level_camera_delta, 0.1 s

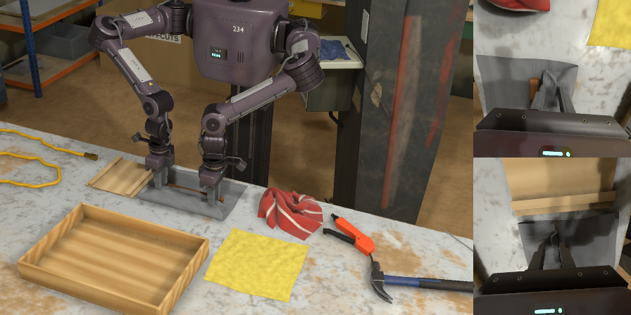R -207 1074 1568, 0 100 0, 37 0 93, 29. L -35 1075 1487, 1 100 0, -37 1 -93, 25. Base. Camera 1114, 2 53 85, 100 -3 0

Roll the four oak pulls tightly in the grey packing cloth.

R500500499500500501498 L500500500500500500496 B500500500
